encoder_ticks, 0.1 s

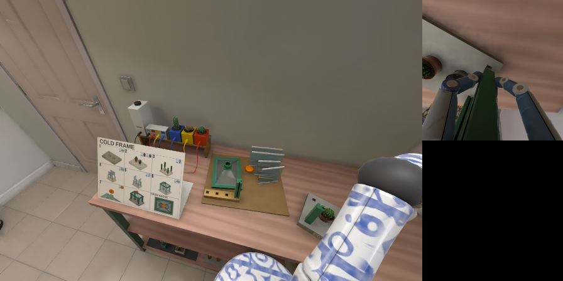R joints 24 45 -35 80 28 63 51, 443 -385 95, 0 1 -100, -41 -91 -1, 15, tips 0 -30 150, 7 5 147, -7 5 147. Torso joints 509. Base. Camera 23 172 723, 74 19 -64, 25 -97 0
2319,2563,1652,2959,2361,2770,2628,15,0,-30,150,7,5,147,-7,5,147,509,0,0,2048

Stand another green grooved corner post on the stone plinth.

2318,2564,1652,2963,2362,2763,2627,0,0,-21,147,2,-2,143,-2,-1,143,509,0,0,2048
